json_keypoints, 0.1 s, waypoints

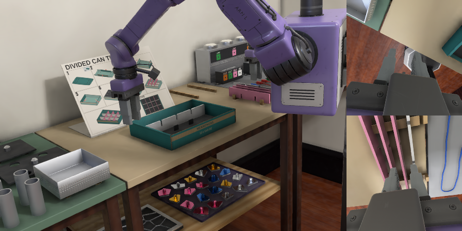R 341 -454 898, 1 1 -100, -37 -93 -1, 24. L 499 304 963, 0 0 -100, -7 -100 0, 32. Base. Camera -130 1225 1335, 45 -84 -32, -89 -44 -9
{"right": {"points": [340.2, -454.7, 1017.8, 349.4, -433.6, 898.0, 333.0, -474.4, 897.6]}, "left": {"points": [499.3, 304.1, 1083.4, 497.5, 278.0, 963.4, 501.1, 329.7, 963.3]}, "base": [0.0, 0.0, 0.000]}

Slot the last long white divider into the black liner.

{"right": {"points": [339.7, -456.1, 1018.0, 348.8, -435.6, 898.1, 332.3, -476.5, 898.0]}, "left": {"points": [499.5, 303.0, 1083.3, 497.6, 278.2, 963.1, 501.2, 329.9, 963.5]}}
